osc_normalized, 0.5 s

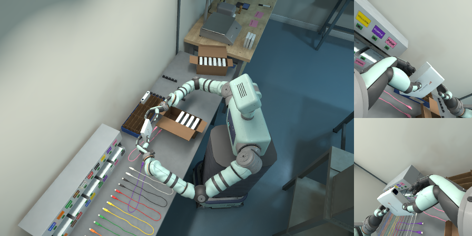R 575 -82 239, 25 97 1, 95 -24 -18, 33, tips 12 17 105, 20 62 106, 5 62 105. L 605 36 240, -25 -97 -1, -95 24 18, 18, tips 12 -25 104, 20 -55 105, 5 -55 105. Base. Camera 492 697 1348, -6 -58 -81, -100 5 3

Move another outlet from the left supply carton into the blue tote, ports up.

[0.015, 0.063, -0.023, 0.061, -0.013, -0.014, 0.18, 0.000, 0.000, 0.000, 0.000, 0.000, 0.000, 0.000, 0.000, 0.000, -0.004, -0.006, 0.001, 0.000, 0.000, 0.000, 0.93, 0.000, 0.000, 0.000, 0.000, 0.000, 0.000, 0.000, 0.000, 0.000, 0.000, 0.000, 0.000]
